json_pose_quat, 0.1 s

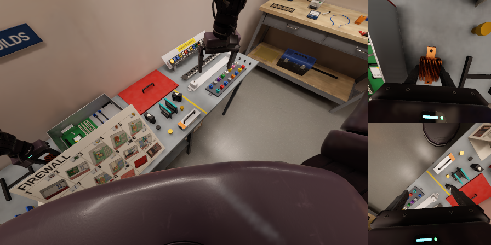R 536 -204 339, 0 0 -100, 0 100 0, 110. L 383 621 29, 0 0 -100, -58 81 0, 50. Base. Camera 121 -9 673, 48 -8 -87, -17 -99 0
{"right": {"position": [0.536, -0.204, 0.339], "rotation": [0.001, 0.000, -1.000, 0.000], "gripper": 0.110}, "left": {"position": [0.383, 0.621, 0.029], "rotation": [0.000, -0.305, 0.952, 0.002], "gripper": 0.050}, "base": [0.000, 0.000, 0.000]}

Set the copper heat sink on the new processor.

{"left": {"position": [0.382, 0.620, 0.033], "rotation": [0.000, -0.305, 0.952, 0.001], "gripper": 0.042}}
